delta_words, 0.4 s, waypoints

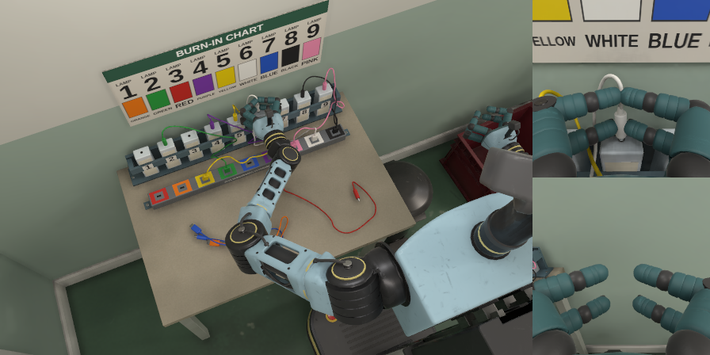R 571 1147 717, -37 8 92, 93 0 37, 21, tips 19 -19 109, 19 19 109, -19 19 109, -19 -19 109. L -45 1160 767, -37 7 93, 93 1 37, 0, tips 19 6 108, 19 -7 108, -19 -11 108, -19 10 108. Base. Camera 2125, -1 91 41, 100 1 0

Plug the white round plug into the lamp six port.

R left 1 away 1i500500500m500500500r500500500 L right 2 down 1 near 3 tipaway 5 tipleft 2 open 1t500496497i500505496m500507496r500493496 B500500500
